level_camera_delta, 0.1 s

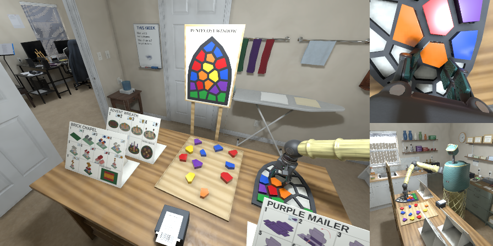R 521 729 534, 0 100 0, -62 0 78, 60. Base. Head 0 33. Camera 1626, 0 55 83, 100 0 0

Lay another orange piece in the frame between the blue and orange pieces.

R500502500500500500488 B500500500 E501500
